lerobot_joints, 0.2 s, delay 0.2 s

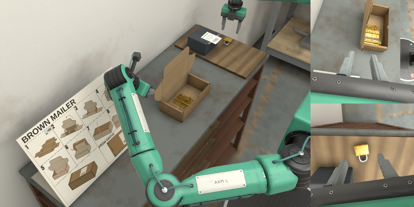R joints 119 53 -121 83 107 -85 103, 643 -430 913, -1 -1 -100, -98 -20 1, 64. L joints 85 50 -61 84 118 -90 -50, 641 248 1018, -1 -66 -75, -100 -1 1, 35. Torso joints 478. Base. Camera 84 925 1891, 41 -54 -74, -79 -61 0
{"right_j1.pos": 118.9, "right_j2.pos": 53.3, "right_j3.pos": -121.5, "right_j4.pos": 82.9, "right_j5.pos": 107.4, "right_j6.pos": -85.4, "right_j7.pos": 102.8, "right_grip.pos": 59, "left_j1.pos": 85.0, "left_j2.pos": 50.2, "left_j3.pos": -61.0, "left_j4.pos": 83.9, "left_j5.pos": 118.1, "left_j6.pos": -89.9, "left_j7.pos": -50.2, "left_grip.pos": 32, "t1.pos": 478.4, "forward.pos": 0.0, "left.pos": 0.0, "turn_left.pos": 0.0}

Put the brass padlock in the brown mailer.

{"right_j1.pos": 115.0, "right_j2.pos": 54.1, "right_j3.pos": -121.6, "right_j4.pos": 84.4, "right_j5.pos": 104.9, "right_j6.pos": -81.4, "right_j7.pos": 103.9, "right_grip.pos": 59, "left_j1.pos": 85.0, "left_j2.pos": 50.2, "left_j3.pos": -61.0, "left_j4.pos": 83.9, "left_j5.pos": 118.1, "left_j6.pos": -89.9, "left_j7.pos": -50.2, "left_grip.pos": 32, "t1.pos": 478.5, "forward.pos": 0.1, "left.pos": -0.1, "turn_left.pos": 0.0}
